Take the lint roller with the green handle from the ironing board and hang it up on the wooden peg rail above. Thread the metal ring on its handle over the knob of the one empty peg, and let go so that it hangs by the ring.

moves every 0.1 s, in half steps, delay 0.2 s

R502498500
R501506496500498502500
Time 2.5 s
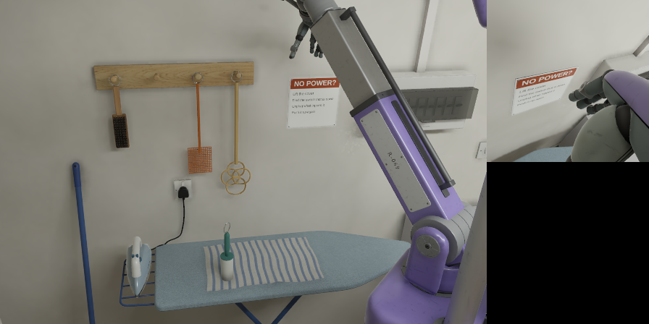C526 R546565587476596513566506575093t515490622i521603619m504605623r487605619l472601598e554535545

R498516491501496504500
R492536482500492508500
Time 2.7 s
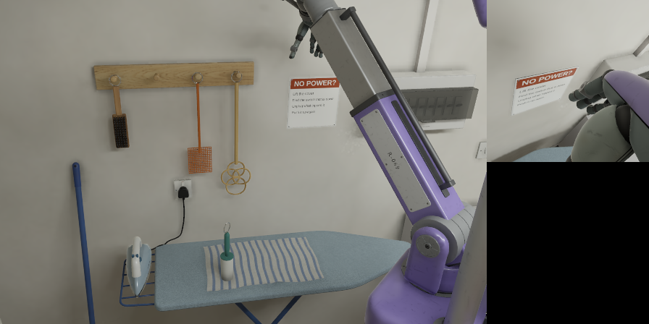C526 R546565587476596513566506575093t515490622i521603619m504605623r487605619l472601598e554535545

R484556472499486512500
R477576466498480516500
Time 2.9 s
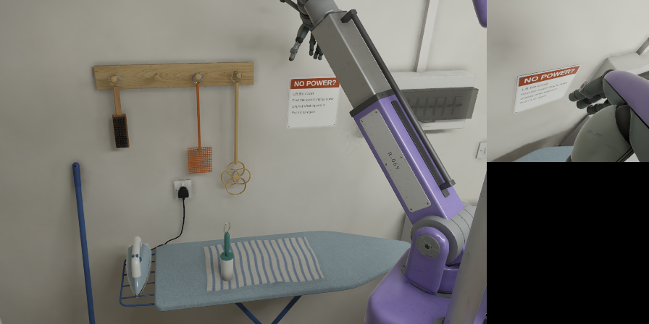C526 R545569586473595513564508577093t515490622i521603619m504605623r487605619l472602598e555538543

R471592466498474518500
R466600471497470520500
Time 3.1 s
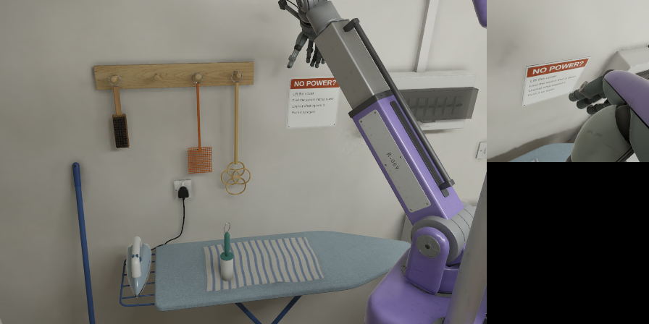C526 R543576582467594510558511581093t515490622i521603619m504605623r487605619l472602598e558545540

R464604479497470520500
R462606485495468519500
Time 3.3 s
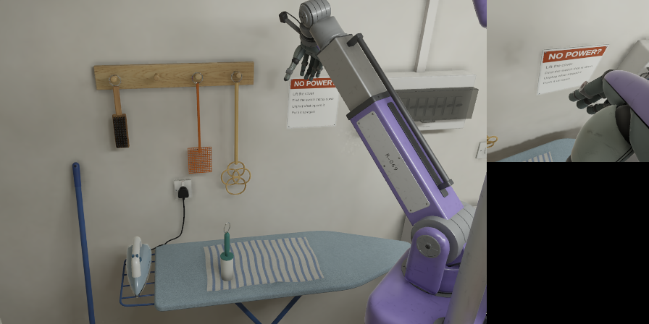C526 R539586579461592506549516586093t515490622i521603619m504605623r487605619l472602598e560555537

R461606491496468518500
R462606495496468518500
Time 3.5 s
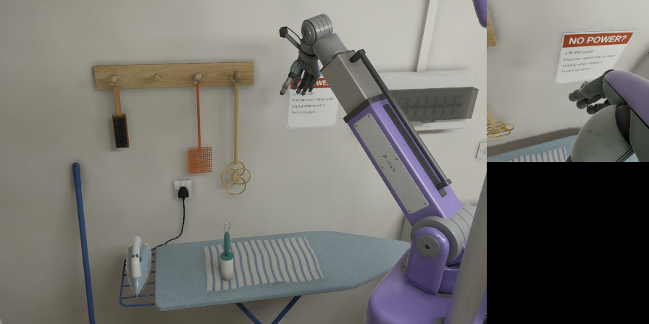C526 R535597577454589500538520590093t515490622i521603619m504605623r487605619l472602598e563565537

R463608499496466518500
R464608504493466519500
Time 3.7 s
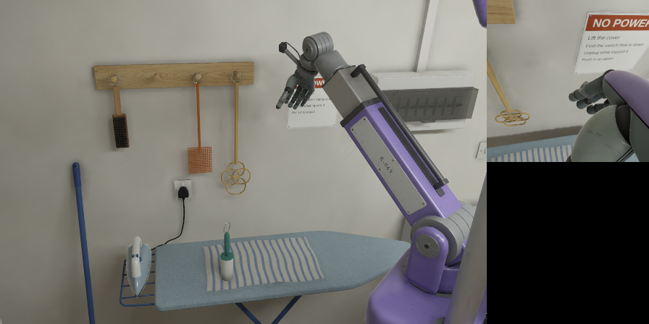C526 R530608576450586493527523594093t515490622i521603619m504605623r487605619l472602598e564575537

R465606508495466519500
R467608509495466519500
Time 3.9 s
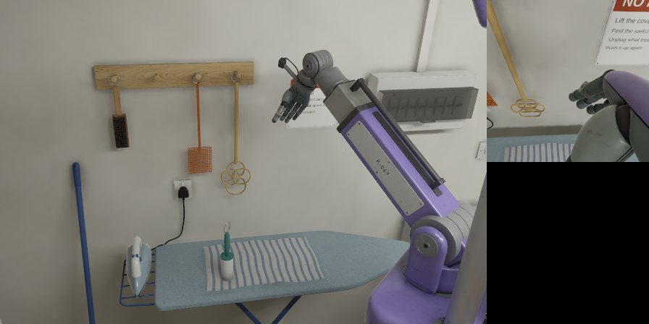C526 R527616576447584487517525595093t515490622i521603619m504605623r487605619l472602598e565580538

R471610512497468520500
R474612512497468522500
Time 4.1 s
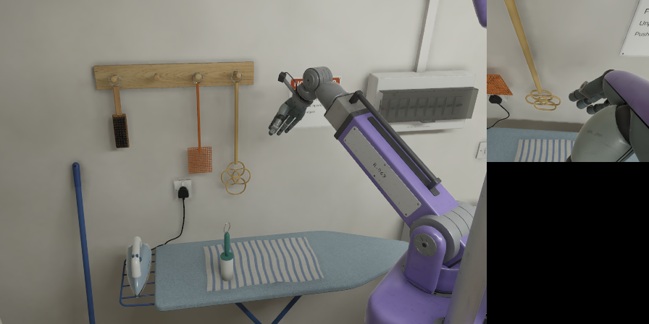C526 R522629576443579477500528596093t515490622i521603619m504605623r487605619l472602598e568596543

R476614513499470522500
R479612511499472522500
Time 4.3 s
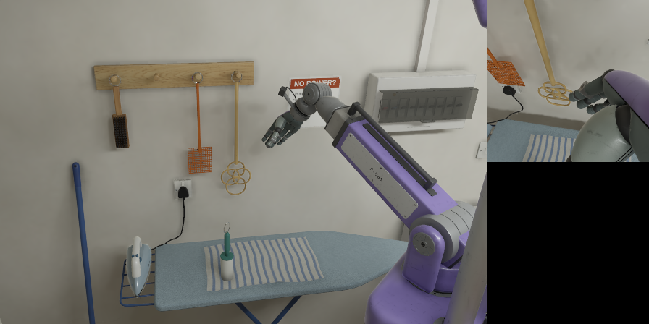C526 R519640577440574470487529595093t515490622i521603619m504605623r487605619l472602598e569607547

R481616510499472522500
R484618507500474525500
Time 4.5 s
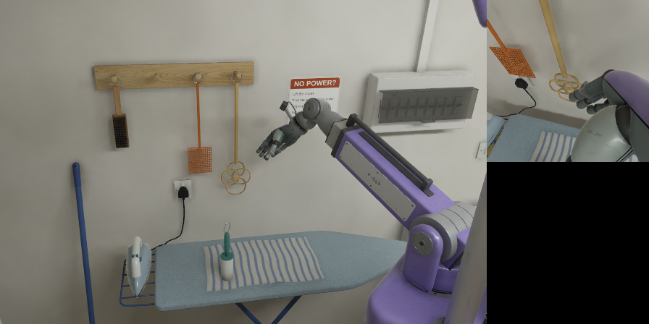C526 R517651578438569463476528593093t515490622i521603619m504605623r487605619l472602598e571618550

R485616501502476525500
R487616493503478523500
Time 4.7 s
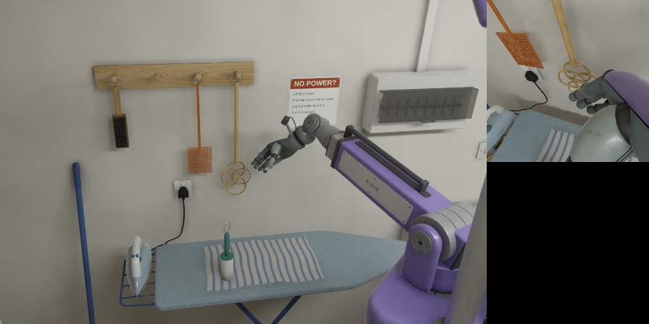C526 R515663578436564457465526590093t515490622i521603619m504605623r487605619l472602598e572630554

R487616487505478524500
R487614478504480526500
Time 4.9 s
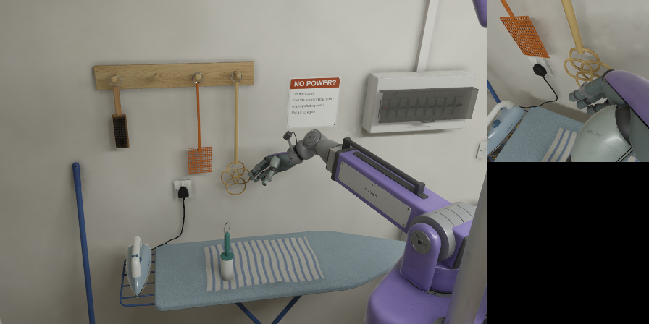C526 R513674577435558452456522587093t515490622i521603619m504605623r487605619l472602598e573642556

R485612468506480526500
R484600461506482526500
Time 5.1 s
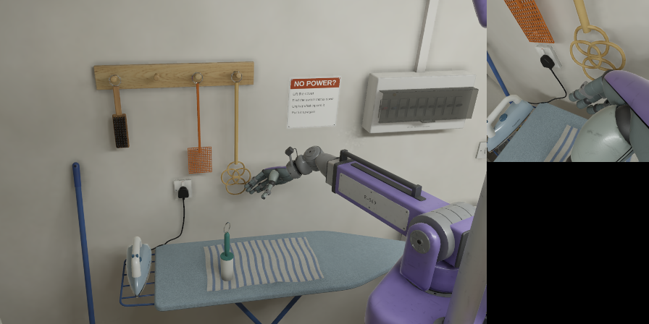C526 R512686575433553448447516584093t515490622i521603619m504605623r487605619l472602598e574655557

R485586457507484524500
R488564462506488520500
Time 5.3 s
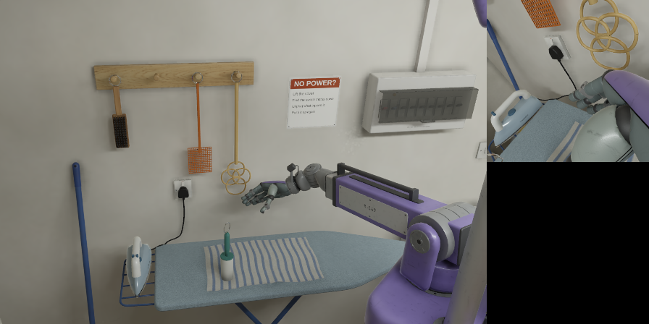C526 R510696571432548444441509580093t515490622i521603619m504605623r487605619l472602598e574667556

R492542471505492514500
R496522483503494507500
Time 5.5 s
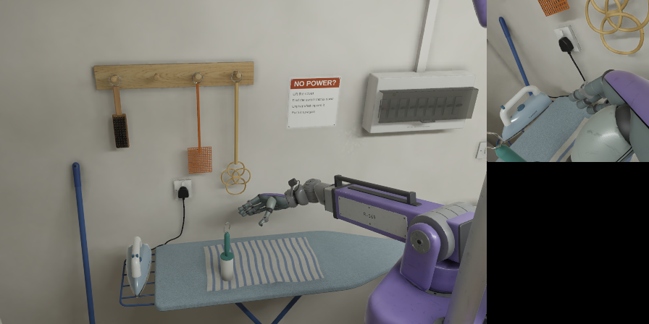C526 R509702568431544443438504578093t515490622i521603619m504605623r487605619l472602598e574672555

hold
hold
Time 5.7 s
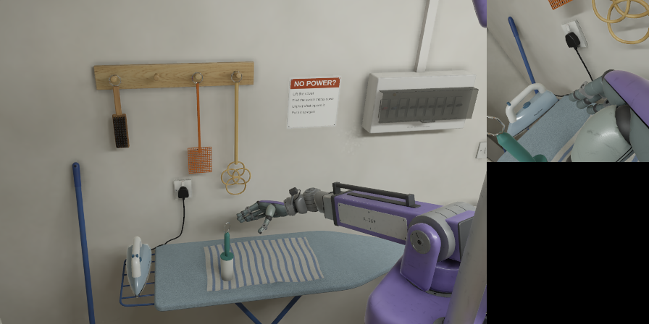C526 R508706565431542441435500576093t515490622i521603619m504605623r487605619l472602598e574680554

hold
hold
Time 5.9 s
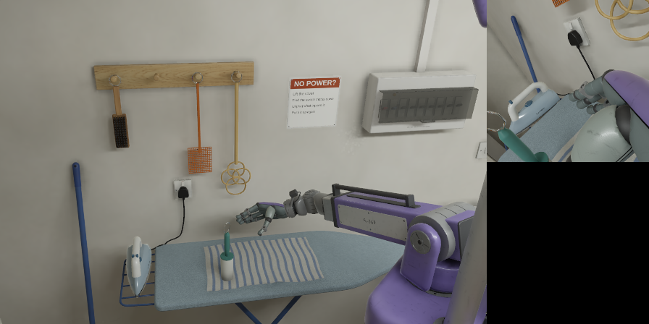C526 R508706565431542441435500576093t515490622i521603619m504605623r487605619l472602598e574680554

hold
R502498500
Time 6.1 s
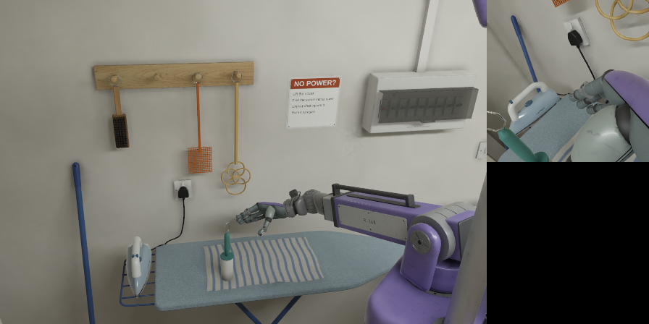C526 R508706565431542441435500576093t515490622i521603619m504605623r487605619l472602598e574680554

hold
hold
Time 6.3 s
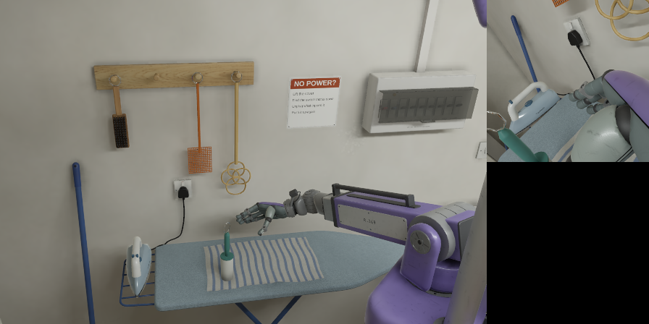C526 R508706565431542441435500576093t515490622i521603619m504605623r487605619l472602598e574680554

R500498498
R496500493500502502500t500504500i500497501m500496500r500496500l500498501
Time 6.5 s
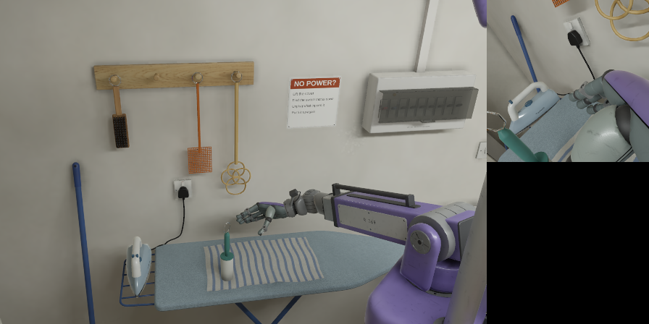C526 R508706565431542441435500576093t515490622i521603619m504605623r487605619l472602598e574680554

R487506485497502505500t500507500i500494502m500493500r500493500l500495503
R474512471493504511500t500510500i500491503m500490500r500490500l500493504
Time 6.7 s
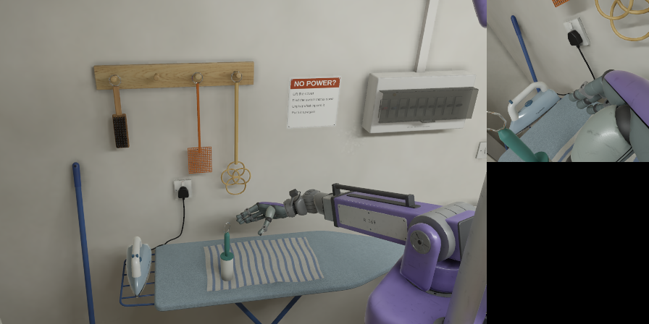C526 R508706564431542441435500576093t515491622i521603619m504604623r488605620l472601599e573680553

R464516461490504514500t500511500i500490503m500489500r500490500l500493503
R458516453488506516500t500511500i500489502m500489500r500489500l501493503
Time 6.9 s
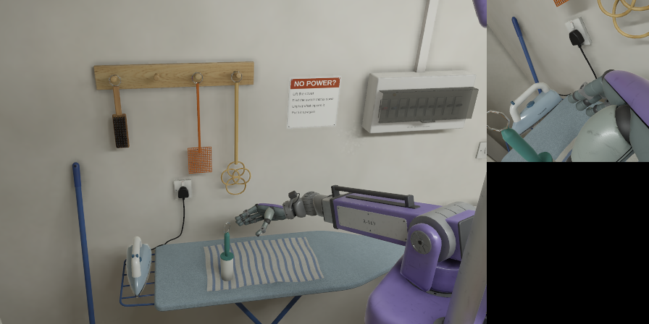C526 R505707562429538441436500577086t515497622i521598621m504598623r488598620l472597601e572682551

R456516453486506515500t500511500i500489501m500489500r500489500l501493503
R461512458489506514500t500510500i500489501m500489500r500489500l500494502
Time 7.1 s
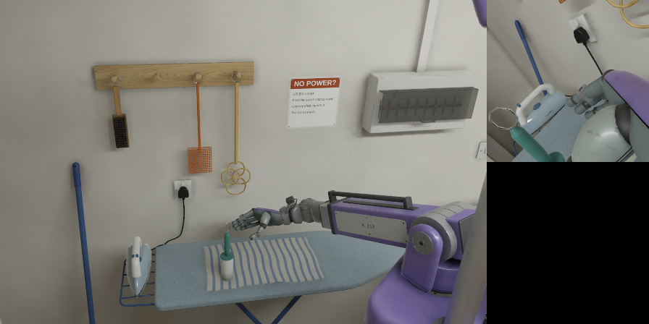C526 R501708557426532441437499578072t515504622i521591622m504591623r488592620l472593603e569686547

R467508467491506512500t500507500i500490500m500489500r500489500l500493502
R475504476494504509500t500506500i500495500m500495500r500495500l500492502
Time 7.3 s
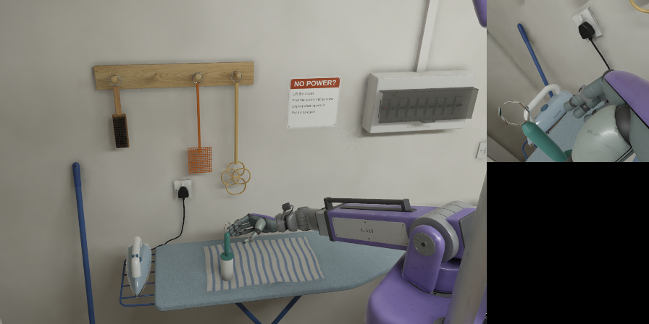C526 R497710554424527441439500579062t515509622i521585623m504586623r488586620l472589604e568688545

R478502480494502507500t500505500i500498500m500495500r500496500
R481500483t500506500i500496500m500496500r500497500l500494502
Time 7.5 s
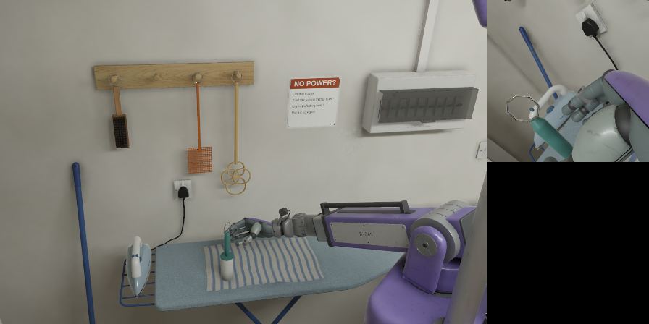C526 R493710550422522442440499580049t515514622i521579623m504579623r488579620l472584606e564692540

R483500486t500499500m500497500l500496501
Rt501509498i500490499m500495499
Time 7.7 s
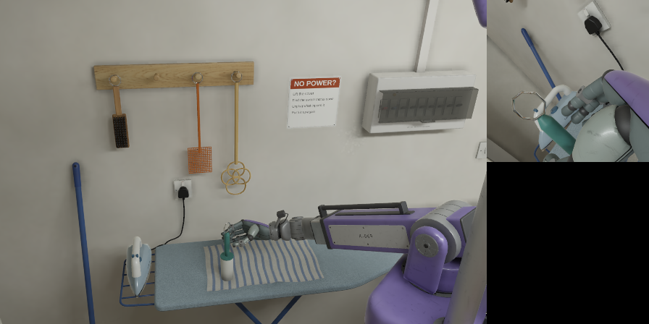C526 R491710548421520442440500580045t515517622i521578623m504577623r488578620l472580607e562693539

Rt500498500i500499500m500499500l500501500
R502498500t500501500l500499500
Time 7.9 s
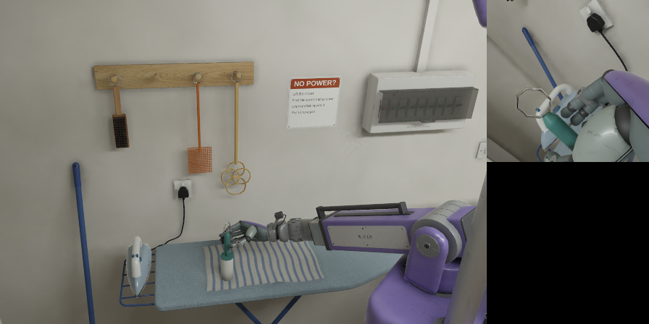C526 R490710547421520442441500580040t515518622i521574623m504575623r488576620l472578607e561693538

Rm500502500
Rt500501500m500501500l500499500
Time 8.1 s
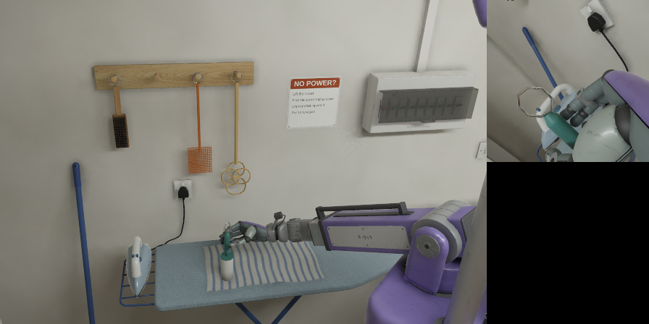C526 R490710547421520442441500580039t515519622i521573623m504574623r488576620l472578607e561693538

Rt500503500i500496500m500496500r500495500l500497500
Rt500505500i500494500r500494500l500494501
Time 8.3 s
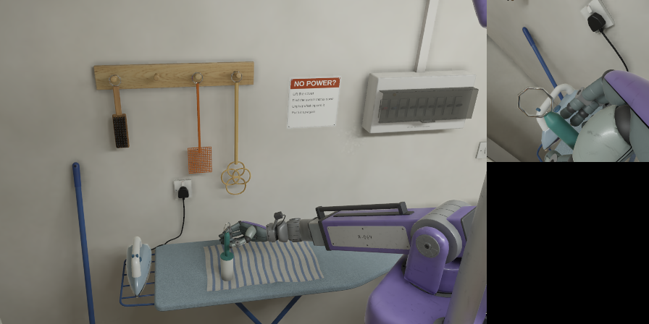C526 R490710547421520442441500580040t515519622i521574623m504575623r488576620l472577607e561693538

Rt500505500i500494500m500495500r500494500l500491501
Rt500505500i500494500m500495500r500494500l500492500
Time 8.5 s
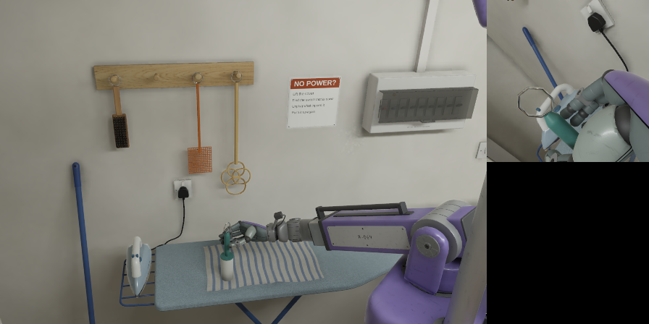C526 R490710547421520442440500580037t515521622i521572623m504573623r488574620l472575607e561693538

Rt500504500i500494500m500495500r500494500l500498500
Rt500504500i500494499m500495500r500494500l501500500
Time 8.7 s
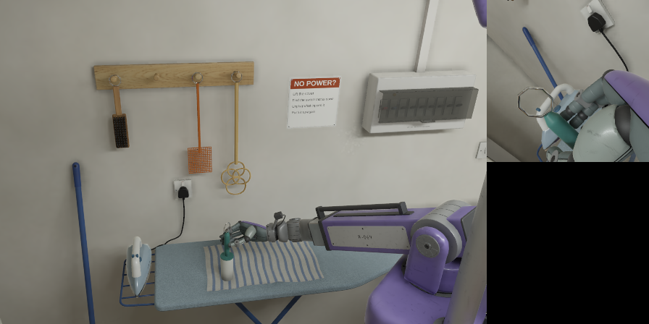C526 R490710547421520442440500580029t515525622i521568623m504569623r488569620l472568608e561693538

Rt500504500i500494499m500495500r500494500l500498500
Rt499505500m500495500r500494500l500499500
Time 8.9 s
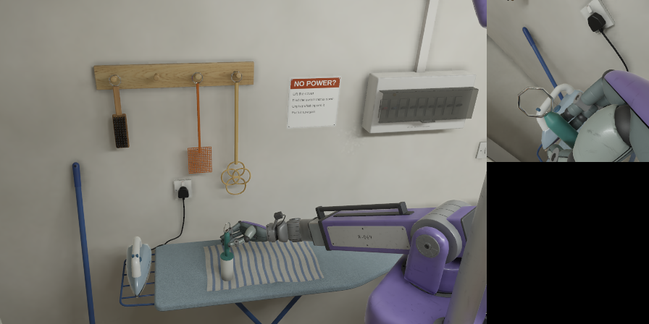C526 R490710547421520442440500580023t515527622i521564623m504566623r488565620l472569608e561693538

Rt499505500m500495500r500494500l500501500
Rt500505500m500495500l500499500
